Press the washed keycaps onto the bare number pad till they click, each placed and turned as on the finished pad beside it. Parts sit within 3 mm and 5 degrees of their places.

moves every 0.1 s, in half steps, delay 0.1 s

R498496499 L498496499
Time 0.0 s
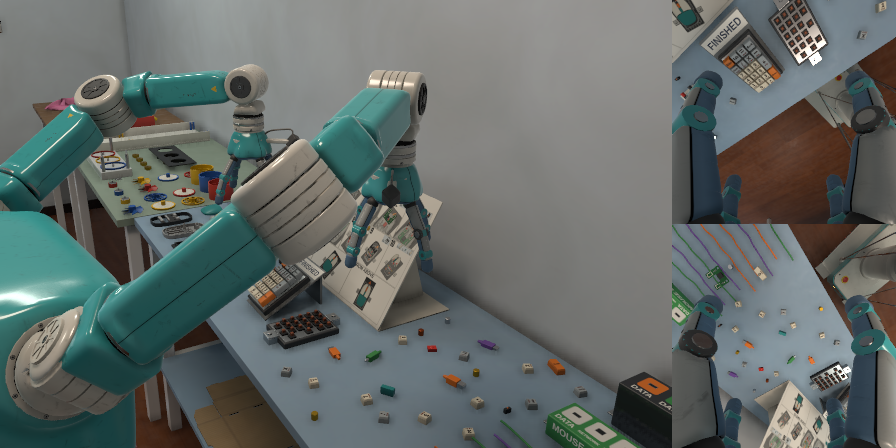C522 R516596456500600500438500579126t500427623i572500623m500572623r428500623e486555392 L456607551499600500562500421126t500573623i573500623m500427623r427500623e385565560

R498492499 L498492499
R496480498e511498496 L497480497e502498505
R496464498e516490494 L497464497e505490509
R497452497e512478497 L498452499e504478506
R499446497e508474502 L498446499e504472500
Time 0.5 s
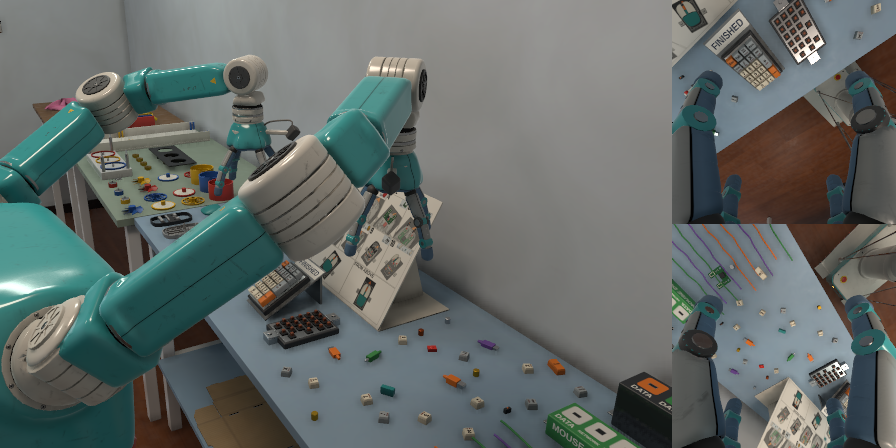C522 R516590456500600500438500579126t500427623i572500623m500572623r428500623e488554391 L456601550499600500562500421126t500573623i573500623m500427623r427500623e386564561

R498448499e507474503 L498448499e503470497
R498454499e505472503 L498452499e503470499
R498458499e506472501 L498458499e502470501
R498458499e506470501 L498458499e502468501
R498456499e506470501 L499456497e503468499
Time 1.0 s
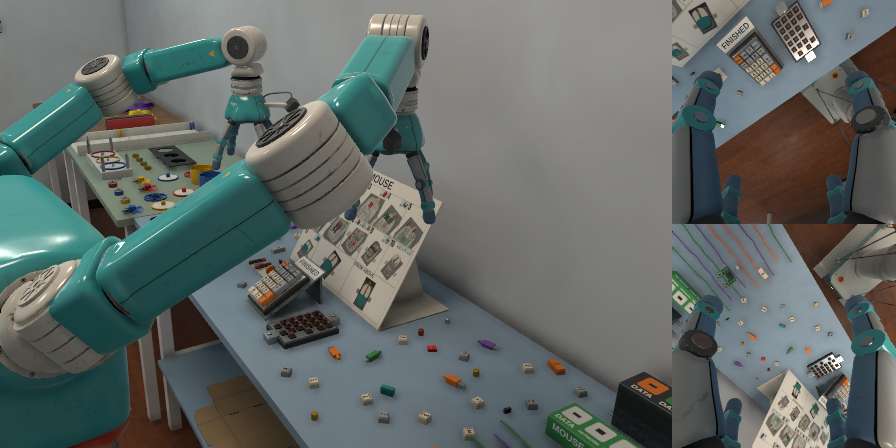C522 R516577456500600500438500579126t500427623i572500623m500572623r428500623e490546392 L456588550499600500562500421126t500573623i573500623m500427623r427500623e387555561

R500456500e506472501 L498456499e503468499
R501462498e508476502 L500462500e504472502
R498472499e510480498 L500472500e502476505
R498486499e512496499 Le502492505
hold
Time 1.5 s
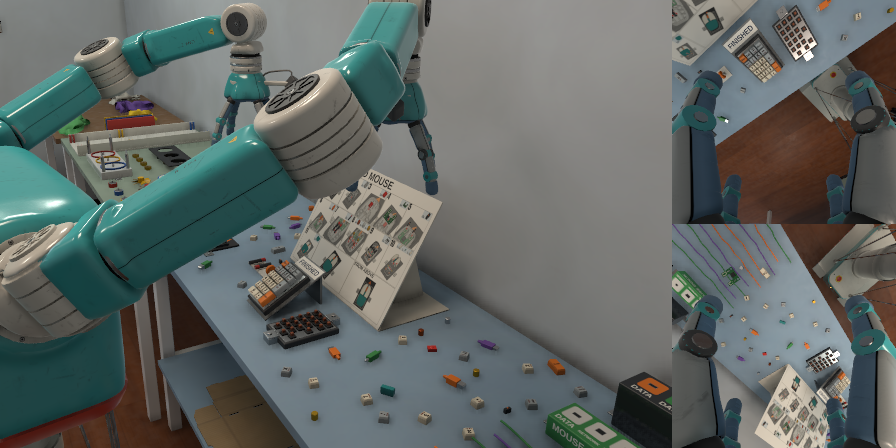C522 R516568456500600500438500579126t500427623i572500623m500572623r428500623e492538392 L456579551499600500562500421126t500573623i573500623m500427623r427500623e388547561

hold
hold
hold
hold
E513499
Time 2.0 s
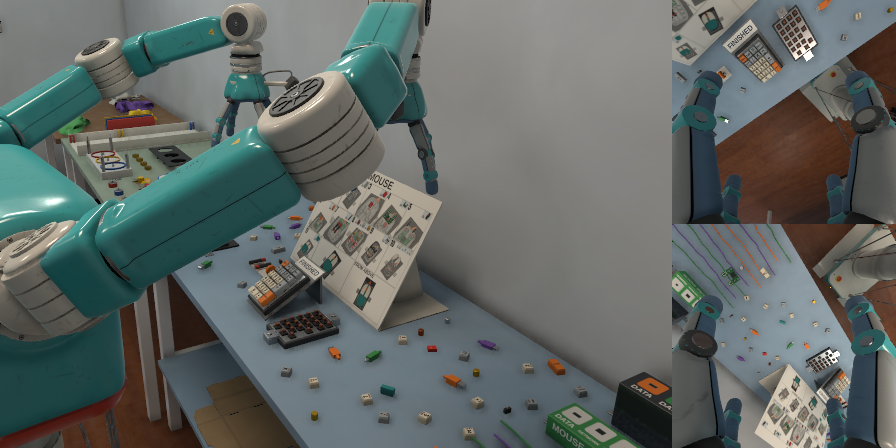C522 R516568456500600500438500579126t500427623i572500623m500572623r428500623e493539392 L456579551499600500562500421126t500573623i573500623m500427623r427500623e388547561

E540498
E573497
E603496
E622495
L498496499 E626494
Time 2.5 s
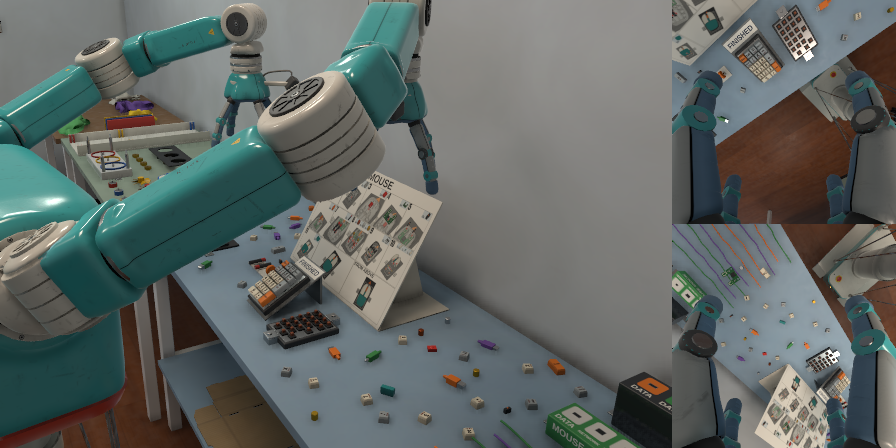C522 R516568456500600500438500579126t500427623i572500623m500572623r428500623e492539392 L456579551499600500562500421126t500573623i573500623m500427623r427500623e388547561

E614494
E587496
E551498
hold
hold
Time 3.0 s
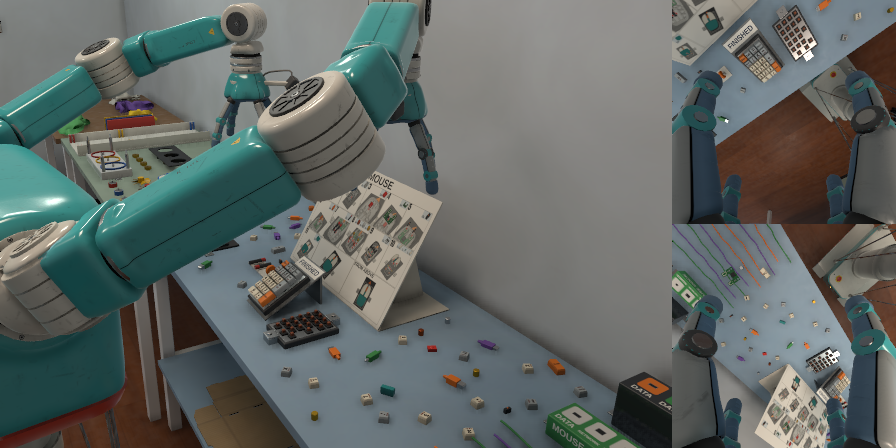C522 R516568456500600500438500579126t500427623i572500623m500572623r428500623e492539392 L456579551499600500562500421126t500573623i573500623m500427623r427500623e388547561

hold
hold
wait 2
B502500501
B511500510
B525501524
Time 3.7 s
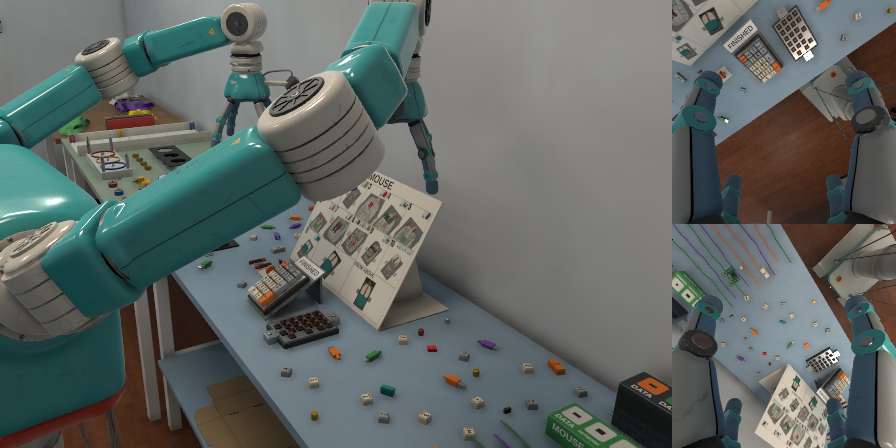C522 R516568456500600500438500579126t500427623i572500623m500572623r428500623e493539393 L456579551499600500562500421126t500573623i573500623m500427623r427500623e388547562

R505502509 L504502507 B538501537
R505502511 B545501543
L500498502 B543502544
B534503530
B520505507
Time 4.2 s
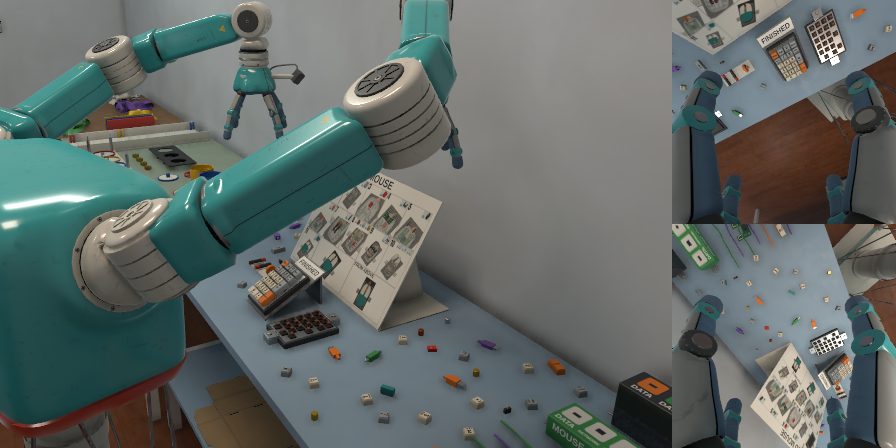C522 R530568490499600500428500569126t500427623i572500623m500572623r428500623e515539423 L456580574499600500572501431126t500573623i573500623m500427623r427500623e387547575

R495492489 L497494490 B512506490
B516506492
B522506494
R504504516 B519505488
B511505482
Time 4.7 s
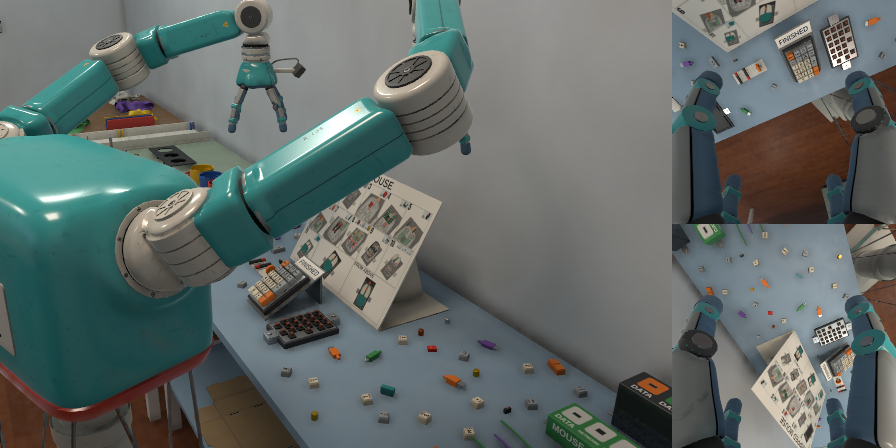C522 R535567501500600500425500566126t500427623i572500623m500572623r428500623e524539435 L458579583500600500575500434126t500573623i573500623m500427623r427500623e390547582

B511504475
R487490481 L487486481 B519503467
R499498504 B528501449
L516510514 B534501432
B534501427
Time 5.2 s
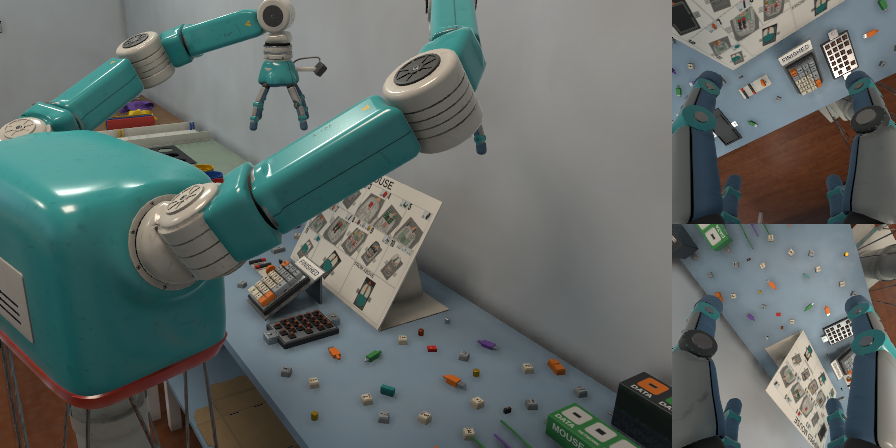C522 R543567498500600500430500572126t500427623i572500623m500572623r428500623e527539432 L473578586500600500570500428126t500573623i573500623m500427623r427500623e405547589

B529499436
B520496462
hold
R499498503 L497500503
hold
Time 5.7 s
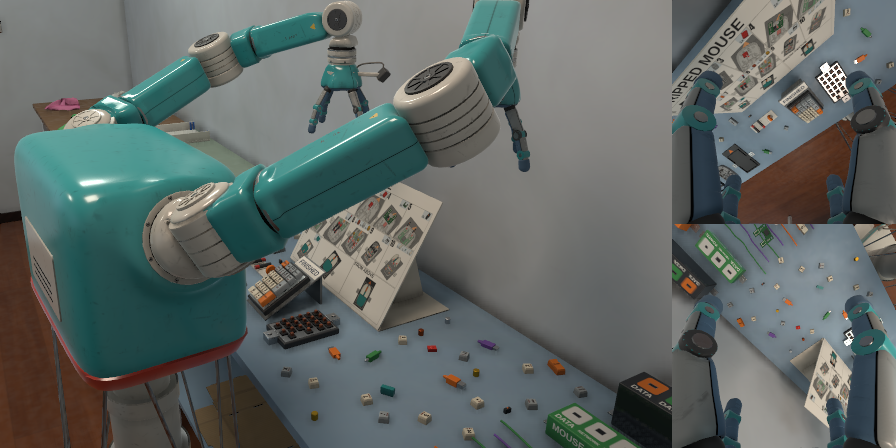C522 R555568484499600500444500583126t500427623i572500623m500572623r428500623e526539421 L501579582499600500556501417126t500573623i573500623m500427623r427500623e434547597

hold
R503500501 L502498499
R501500502
hold
hold
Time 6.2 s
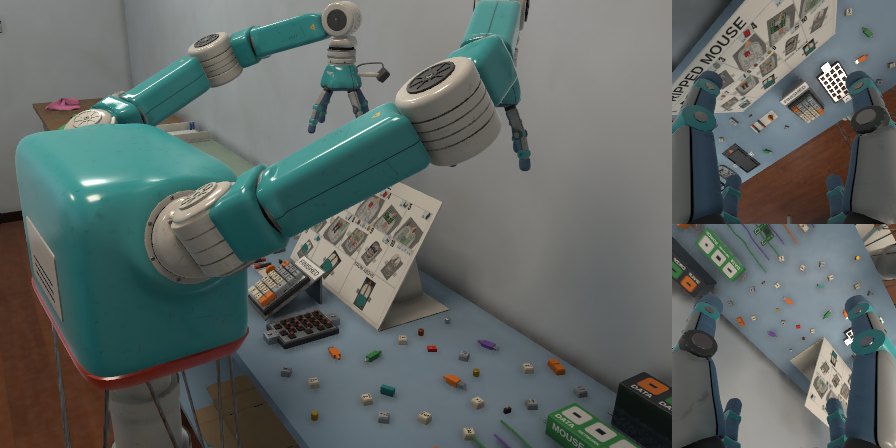C522 R555568485499600500444500583126t500427623i572500623m500572623r428500623e527539422 L501579582499600500556500417126t500573623i573500623m500427623r427500623e433547597

hold
hold
R492508501500492500500t500505500i495500500m500495500r505500500 B500500500
R479518501500480500500t500512500i488500500m500488500r512500500
R467530502500468500500
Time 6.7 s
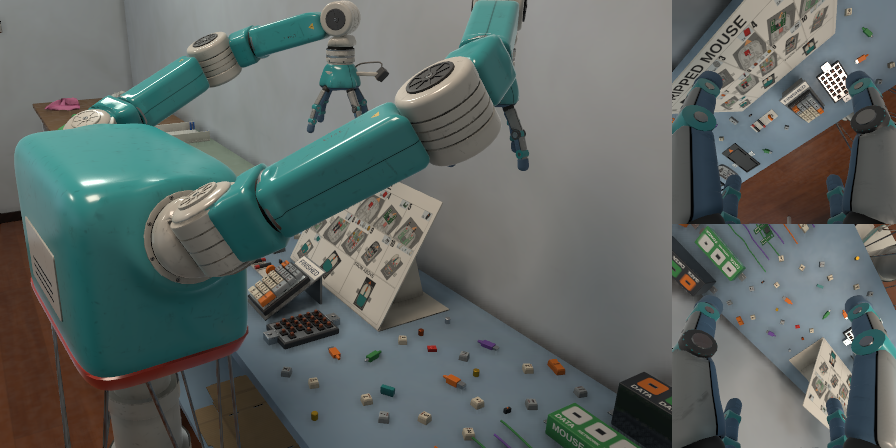C522 R554569485500600500441500581126t500428623i571500623m500571623r429500623e527539422 L500579582499600500557500418126t500573623i573500623m500427623r427500623e433547597

R459540504500458500500t500510499i490500499m500490499r510500499
R455548506500454500500t500506500i490500500m500490500r510500500 L497496499
R455550506500452500500t500505500i489500500m500489500r511500500
R453550507500450500500t500505500i488500500m500488500r512500500
R453550507500450500500t500506500i489500500m500489500r511500500
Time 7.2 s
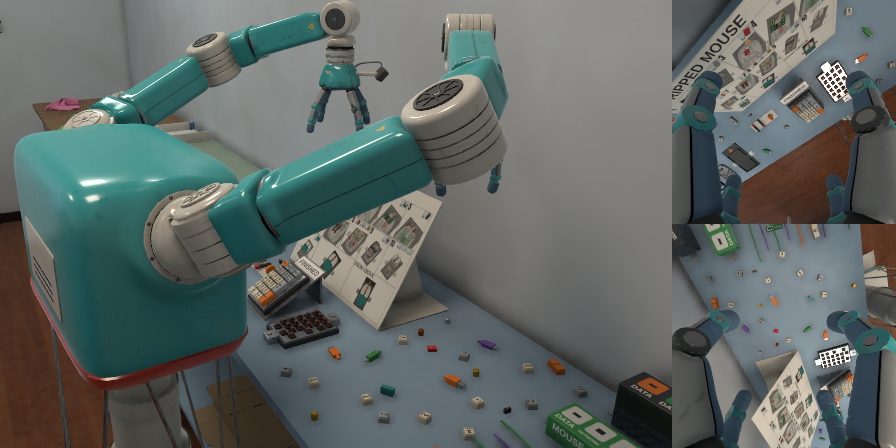C522 R543581486500600500415500553097t500443623i554500623m500554623r446500623e529544417 L500579582499600500556500417126t500573623i573500623m500427623r427500623e433547597

R453548505500452500500t500507500i489500500m500489500r511500500
R453550505500452500500t500508500i488500500m500488500r512500500
R453550507500450500500t500509500i488500500m500488500r512500500
R453550507501450502500t500509500i488500500m500488500r512500500
R453550507501452502500t500511500i488500500m500488500r512500500e506512504
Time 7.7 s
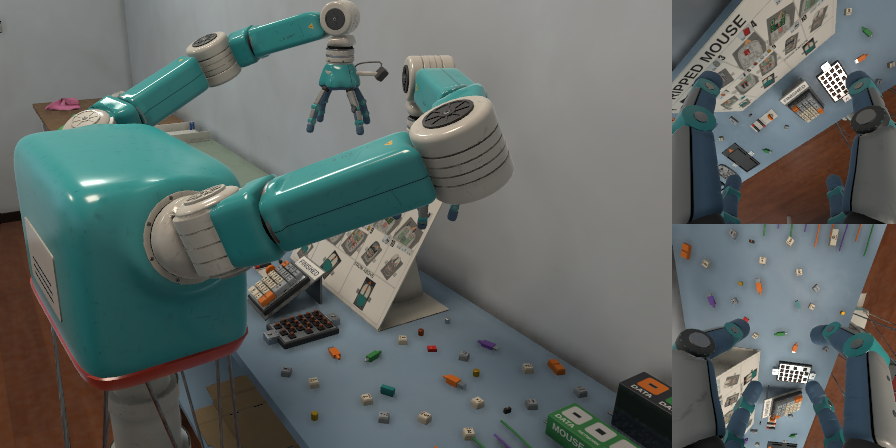C522 R531596488500600500400500507069t500454623i537500623m500537623r463500623e531549416 L500579582499600500556500417126t500573623i573500623m500427623r427500623e433547597

R453550507500452500500t500512500i487500500m500487500r513500500
R452548507502450499500t500512500i494500500m500494500r506500500
R452550507500450500500t500512500i494500500m500494500r506500500
R453550505500452500500t500505500i497500499m500497499r503500499
R453550505500452500500t500509496i482500493m500482493r518500493
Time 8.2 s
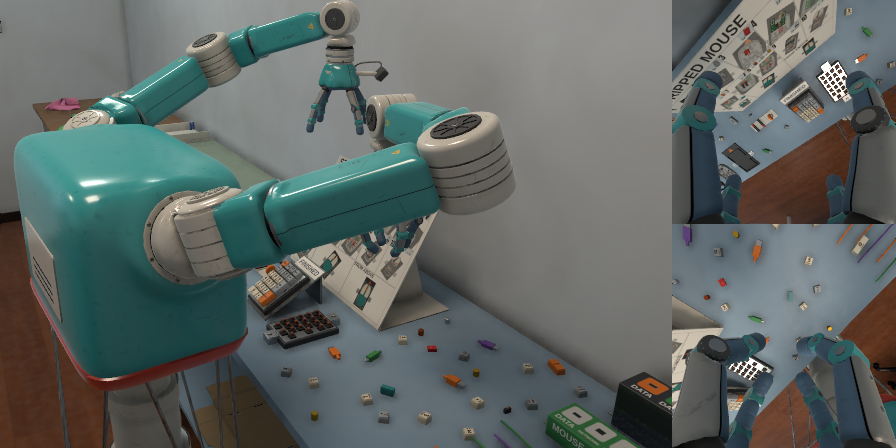C522 R518610490500600500408500460039t500471623i524500624m500524624r476500624e533553419 L500579582499600500557500418126t500573623i573500623m500427623r427500623e433547597

R453550507500452500500t500504500i499500500m500499500r501500500
R453552507500450500500t500509497i489500495m500489495r511500495
R453552507500450500500t500518491i479500486m500479486r521500486
R453550507500452500500t500501500i501500500m500501500r499500500
R453550507500452500500t500494504i512500506m500512506r488500506
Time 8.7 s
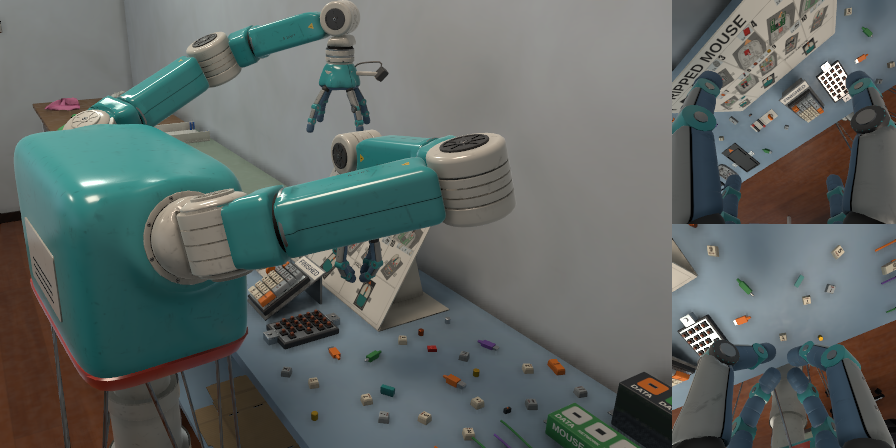C522 R505625492500600500437500423011t500485619i509500618m500509618r491500618e537561428 L500579582499600500556500417126t500573623i573500623m500427623r427500623e433547597

R453550507500450500500i515500507r485500507e506526545
R453550507500450500500
R453550505500452500500m500504501
R453550505500452500500
R453550507500450500500
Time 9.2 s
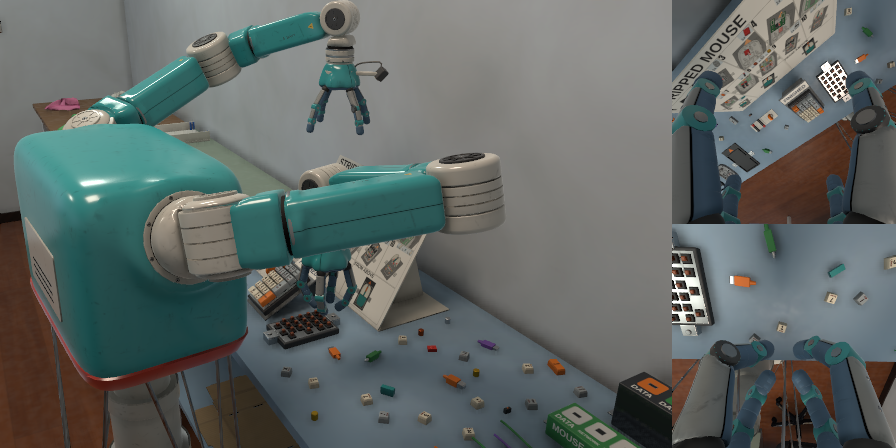C522 R492640494500600500479500402028t500479623i521500623m500520623r479500623e538570441 L500579582499600500556500417126t500573623i573500623m500427623r427500623e433547597

R453550507500450500500
R453550507500452500500
R455548506502454499500
R457544505502456499500e486532548
R465536504500466500500
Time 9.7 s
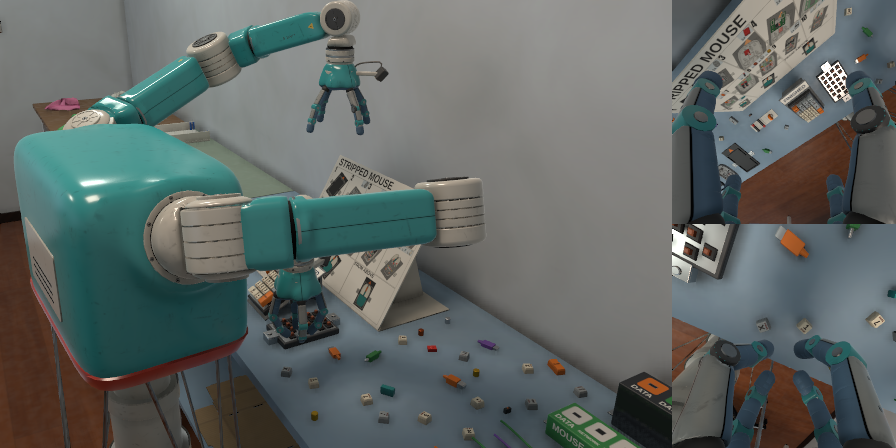C522 R480654496500600500526500403029t500479623i521500623m500521623r479500623e536581455 L500579582499600500557500417126t500573623i573500623m500427623r427500623e433547597

R477524502500476500500
R489510500500488500500
hold
hold
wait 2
R497496499
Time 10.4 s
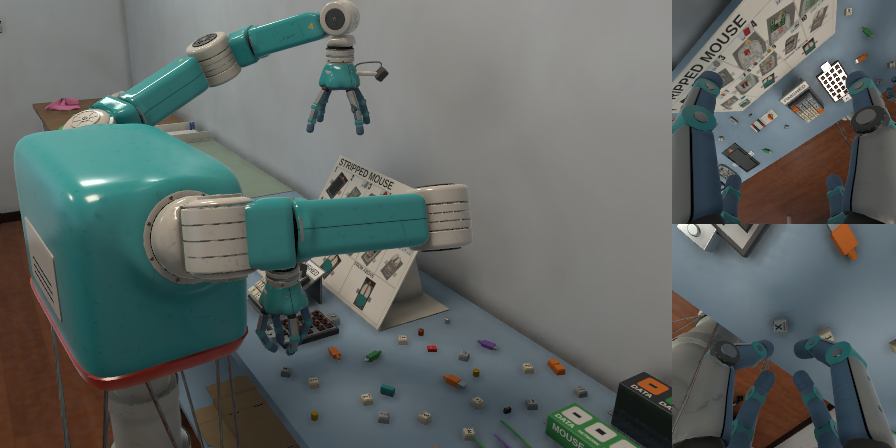C522 R474660496500600500544500410029t500479623i521500623m500521623r479500623e534585461 L500579582499600500557500417126t500573623i573500623m500427623r427500623e433547597

hold
R497496499
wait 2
R499506503500482500500
R500516504500460500500
R499524509500442500500
R500530511500428500500
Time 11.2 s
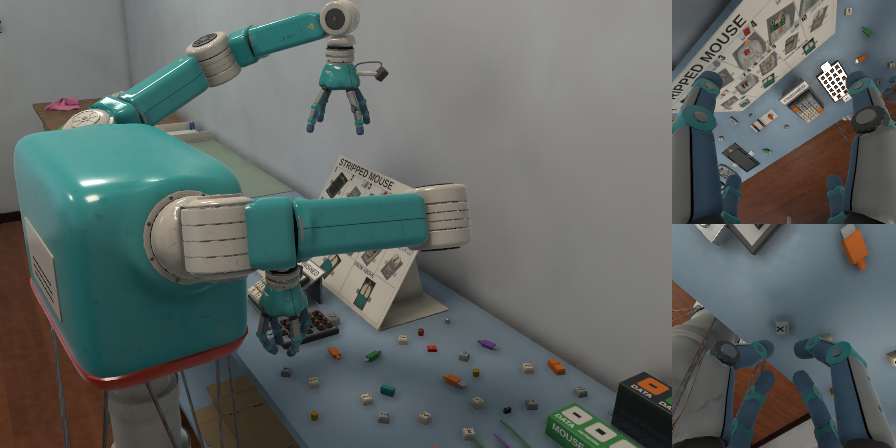C522 R474662497500600500557500418029t500479623i521500623m500521623r479500623e533586462 L500579582499600500557500417126t500573623i573500623m500427623r427500623e433547597

R499532509499424498500e491498522
R498532507499430498500e491498522
R500532504500444500500e491506516
R499532503500460500500
R498530501500478500500
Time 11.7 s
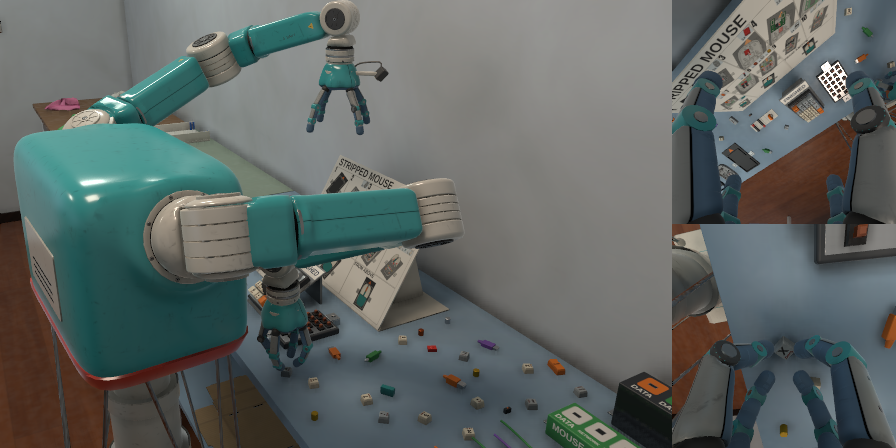C522 R474672499500600500595500468029t500479623i521500623m500521623r479500623e531586467 L500579582499600500557500417126t500573623i573500623m500427623r427500623e433547597

R499528498
R499514498
hold
hold
R502498499
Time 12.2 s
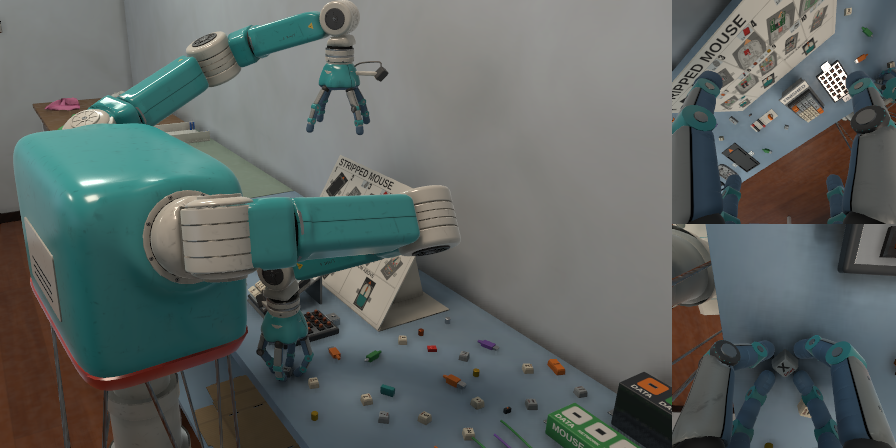C522 R474677499500600500597500477028t500479623i521500623m500521623r479500623e530590468 L500579582499600500556500417126t500573623i573500623m500427623r427500623e433547597

R502494499
R500492500
hold
hold
hold
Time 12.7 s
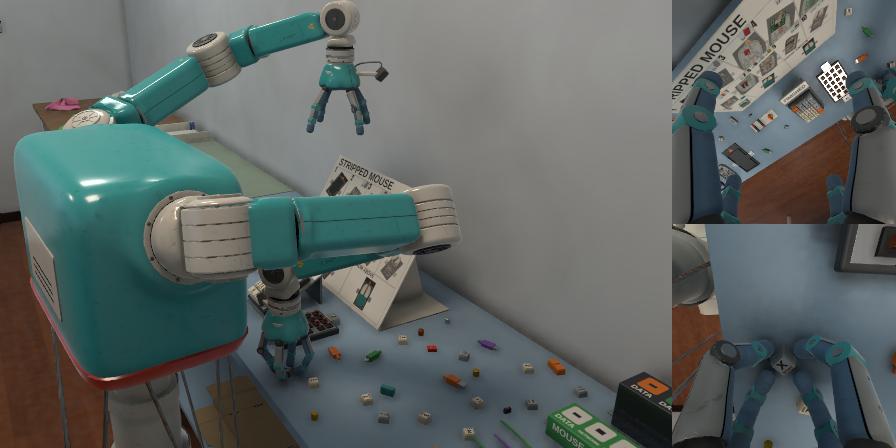C522 R474676500500600500597500477029t500479623i521500623m500521623r479500623e530589468 L500579582499600500557500417126t500573623i573500623m500427623r427500623e433547597

R499498498t500506500i495500500m500495500r505500500
hold
Rt500506500i495500500m500495500r505500500
Rt500506500i495500500m500494500r505500500
Rt500506500i495500500m500495500r505500500
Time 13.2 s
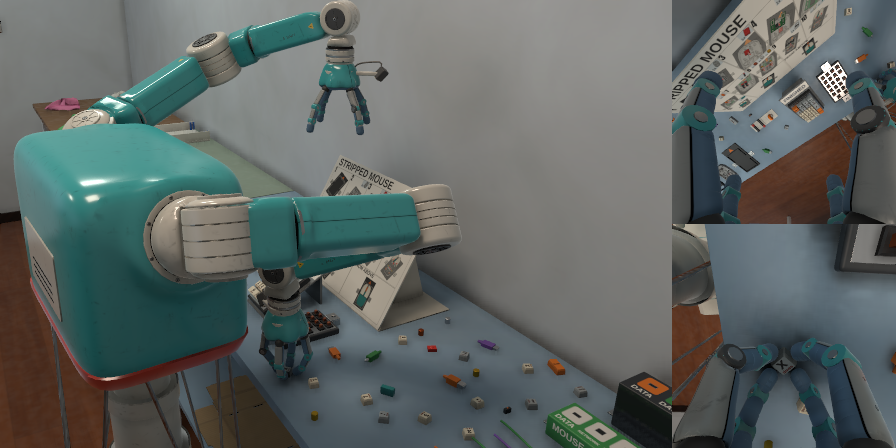C522 R474676499500600500597500477019t500484623i517500623m500517623r483500623e530589468 L500579582499600500557500417126t500573623i573500623m500427623r427500623e433547597

Rt500506500i495500500m500494500r505500500
Rt500501500i494500500m500499500r505500500
Rt500504498i496500498m500494497r504500498
Rt500507496i491500495m500489494r509500495
Rt500509495i489500493m500487493r510500493
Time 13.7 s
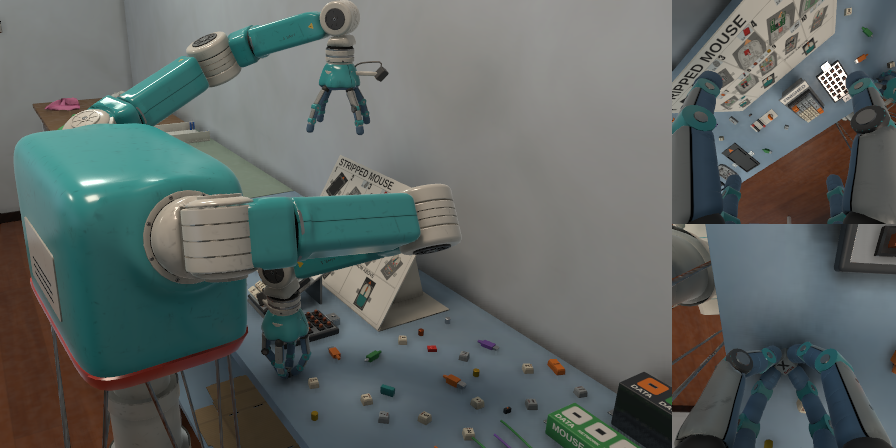C522 R474676499500600500597500477013t500488624i513500624m500515624r487500624e530589468 L500579582499600500556500417126t500573623i573500623m500427623r427500623e433547597

Ri490500494m500488494r510500494
Rr509500495
hold
hold
R498476501
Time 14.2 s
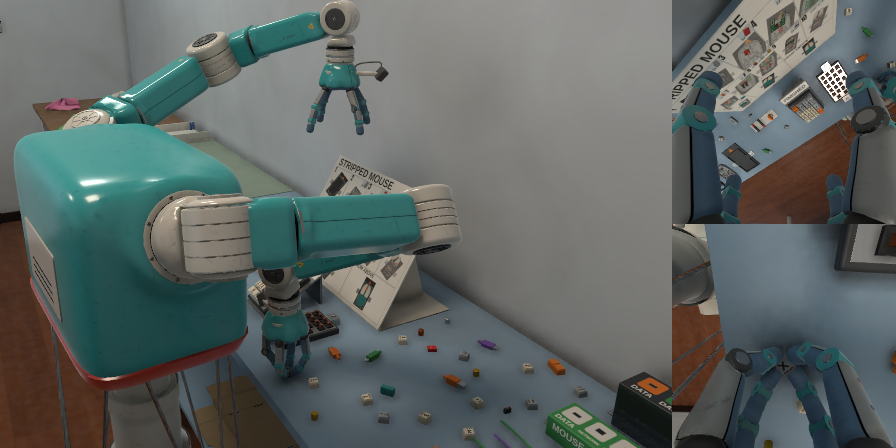C522 R474676499500600500597500477011t500489623i513500623m500514623r487500623e530589468 L500579582499600500556500417126t500573623i573500623m500427623r427500623e433547597

R500454504500504500500
R505438519500522500500
R512432538500538500500
R520448561500546500500
R526472578500548500500e489486521
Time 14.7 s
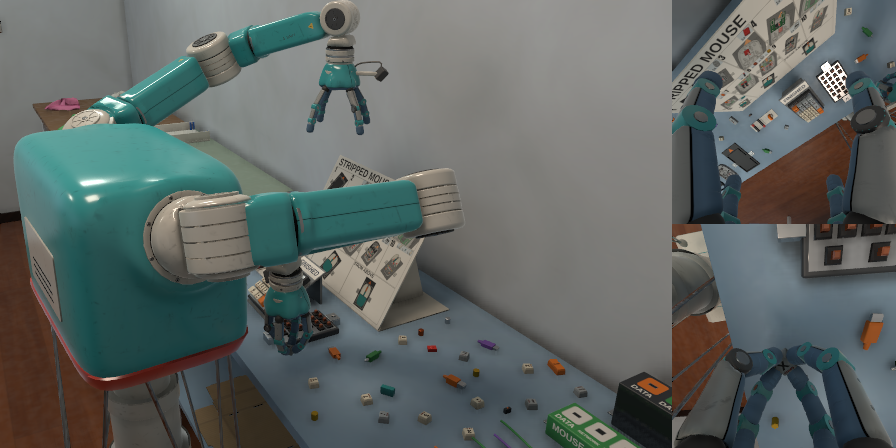C522 R476664504500600500593500462011t500489623i513500623m500514623r487500623e531581468 L500579582499600500556500417126t500573623i573500623m500427623r427500623e433547597

R527486584500548500500e485494529
R527492586502546499500
R527494586502546499500
R526494582502544499500
R522496566500536500500
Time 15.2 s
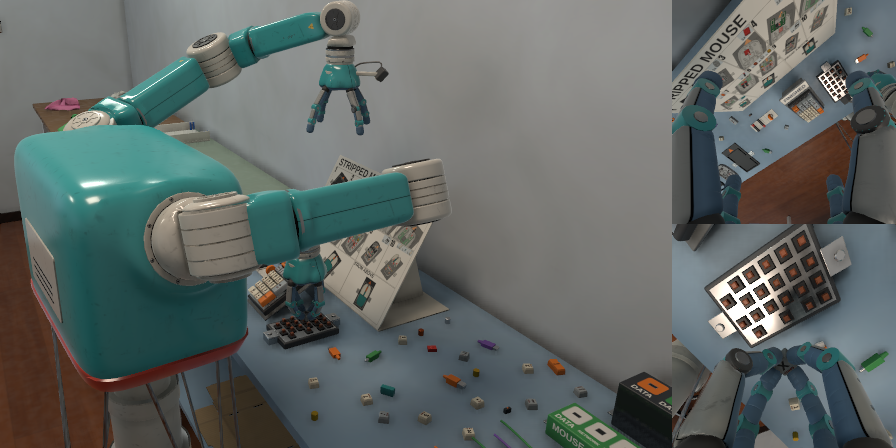C522 R484660527500600500566500425011t500489623i513500623m500514623r487500623e527580475 L500579582499600500557500417126t500573623i573500623m500427623r427500623e433547597

R515496548500526500500
R507496525502516499500
hold
hold
hold
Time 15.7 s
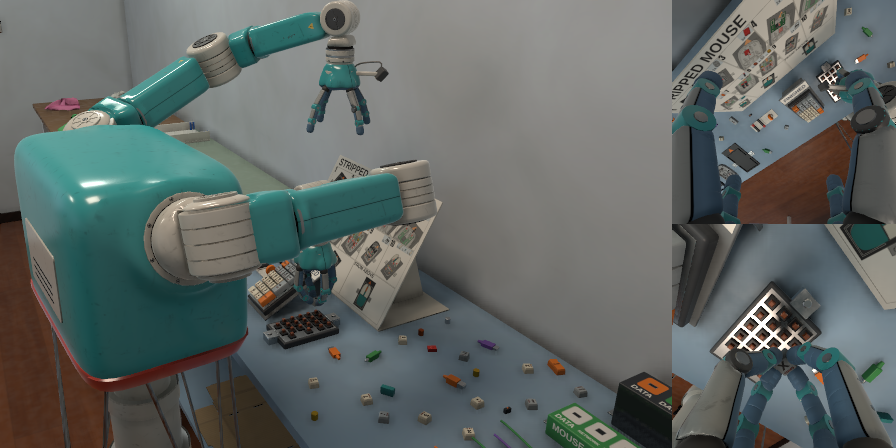C522 R488660539500600500548500413011t500489623i513500623m500514623r487500623e523582480 L500579582499600500556500417126t500573623i573500623m500427623r427500623e433547597

R500498500500518500500
R498498501500540500500
R497498499500558500500
R498498501502572499500
R498498501502580499500
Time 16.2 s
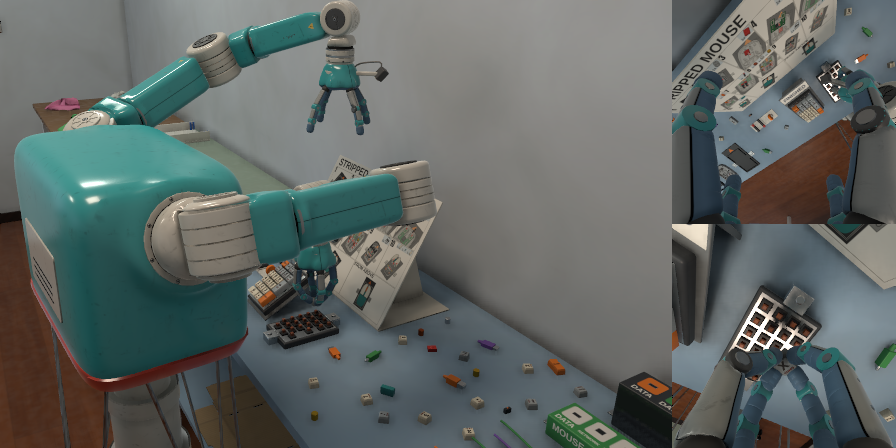C522 R487660539500600500524500403011t500489623i513500623m500514623r487500623e523583480 L500579582499600500556500417126t500573623i573500623m500427623r427500623e433547597

R496496501500580500500
R496496501500580500500
R496498501500580500500
R498498501502580499500
R498498501502578499500
